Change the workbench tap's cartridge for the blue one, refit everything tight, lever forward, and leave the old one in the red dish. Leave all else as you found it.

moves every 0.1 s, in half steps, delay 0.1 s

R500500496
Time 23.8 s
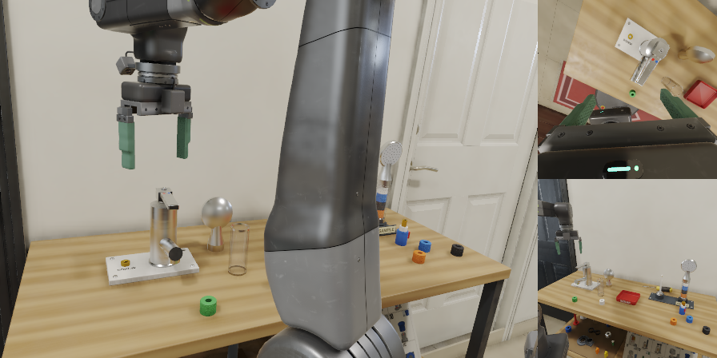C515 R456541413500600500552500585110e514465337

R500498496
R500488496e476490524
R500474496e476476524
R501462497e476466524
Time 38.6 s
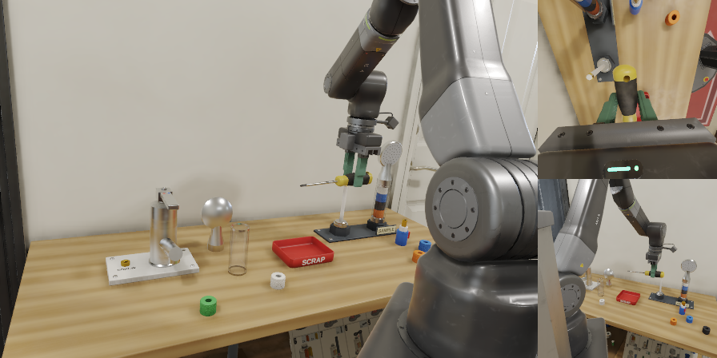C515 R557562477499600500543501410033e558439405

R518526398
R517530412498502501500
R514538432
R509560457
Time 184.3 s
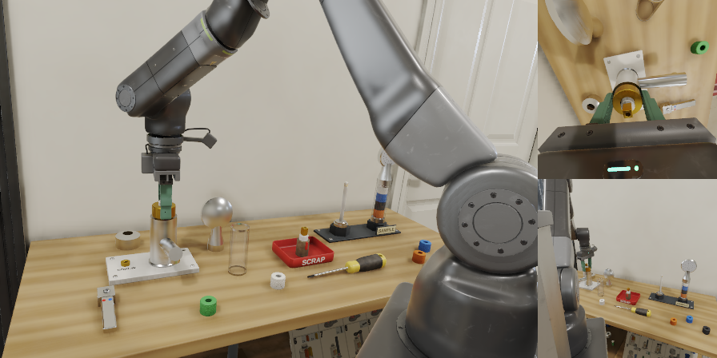C515 R453574438500600500525500403046e506453387

R502500495500506500500
hold
hold
R502500495500510500500
R502500495500520500500
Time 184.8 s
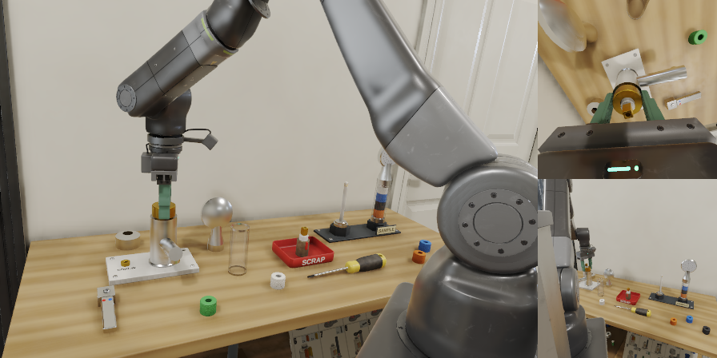C515 R453574438500600500520500402046e506453387

R502500495500524500500
R502500495500524500500
hold
R502502495500508500500
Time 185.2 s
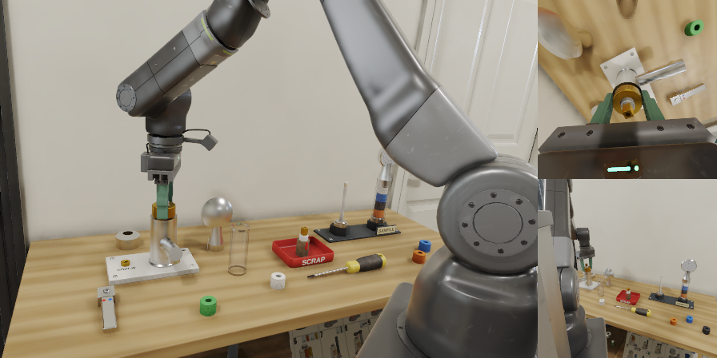C515 R453574438500600500506500400046e506453387

hold
hold
R502502495500504500514
hold
hold
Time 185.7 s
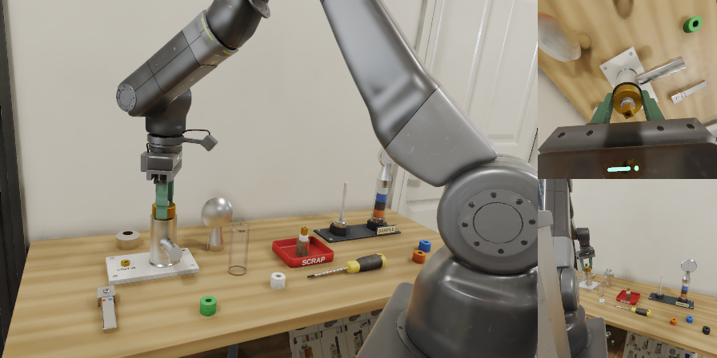C515 R453574438500600500504500400046e506453387

hold
R501500497
hold
hold
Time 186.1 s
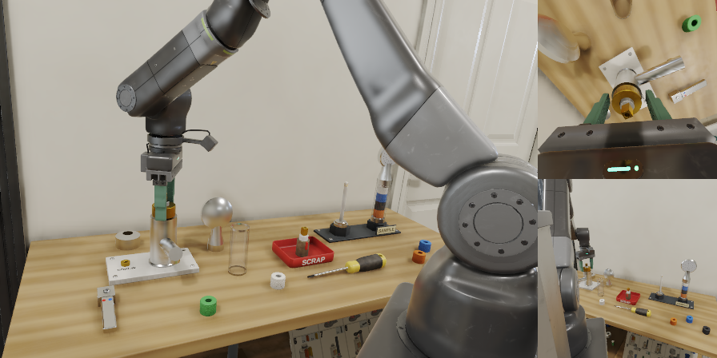C515 R453574438500600500502500400060e506453387

hold
R501486497
R500468496
R500440496
R499422498500496500510
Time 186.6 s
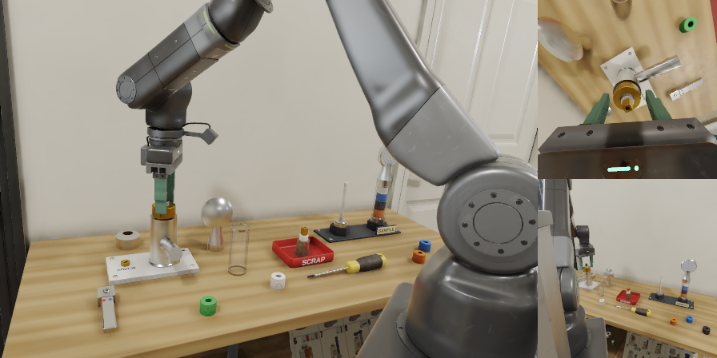C515 R453569438500600500502500400060e508451386

R495428503500482500500
R486452508502466499500
R474484519502442499500
R464508526500422500500
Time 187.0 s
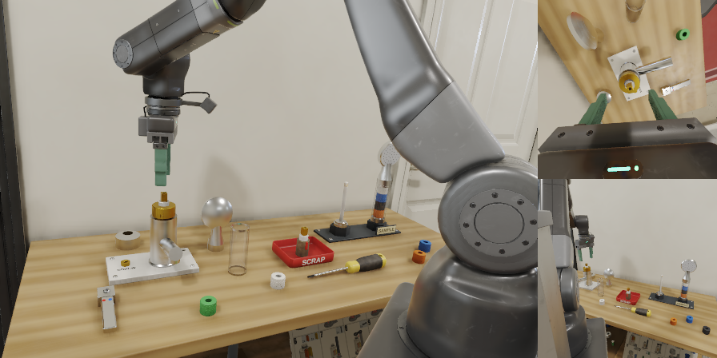C515 R450555440500600501520501402070e513447384

R458524531500410500500
R457526534500402500500
R457526534500400500500
R455526535500398500500
